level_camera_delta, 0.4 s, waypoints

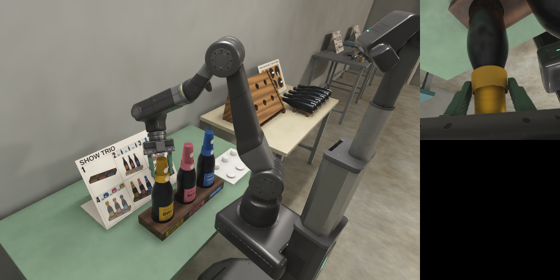R -123 631 775, 22 80 -55, 93 0 37, 56. Base. Camera 1609, 5 52 85, 100 -9 0

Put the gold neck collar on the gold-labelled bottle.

R500520500500500500490 B500500500
